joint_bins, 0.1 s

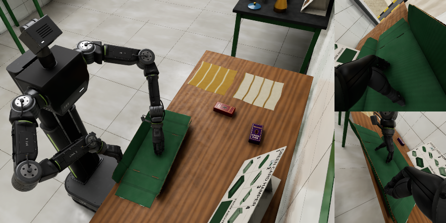R joints 79 52 -116 132 23 -52 71, 386 -101 898, 0 0 -100, 82 57 0, 0, tips 13 35 104, 18 42 105, 4 38 103, -10 43 102, -24 45 92. L joints 72 37 -111 88 81 -22 -10, 505 88 815, 0 0 -100, -46 89 0, 81, tips 12 11 103, 18 -89 104, 3 -90 105, -11 -90 102, -24 -88 86. Torso joints 780. Base. Camera 1017 -612 2075, -34 56 -75, 89 45 -7

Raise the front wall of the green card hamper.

124 126 131 128 122 121 137 171 128 110 127 129 145 126 128 144 127 128 144 128 129 143 125 128 128 128 128 128 128 128 255 128 128 128 128 128 128 128 128 128 128 128 128 128 128 128 128 128 128 128
